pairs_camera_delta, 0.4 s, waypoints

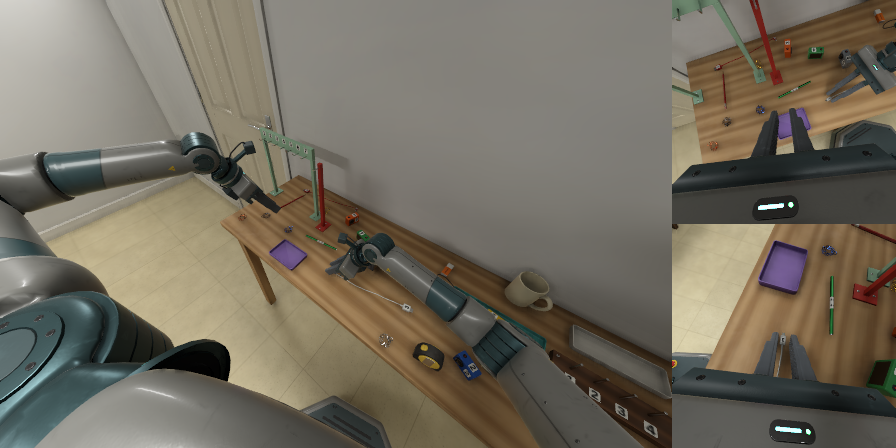R -16 160 811, -51 36 78, 50 -62 61, 21. L -199 -56 710, 38 38 84, 65 54 -54, 21. Base. Head 25 45. Camera 716, 0 -70 -71

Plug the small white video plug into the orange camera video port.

R: position x=+1 y=+8 z=+7 rotation rx=+0.1 ry=-0.2 rz=-0.2 | L: position x=+0 y=+0 z=+0 | base forward=+0 left=+0 turn_left=+0.0
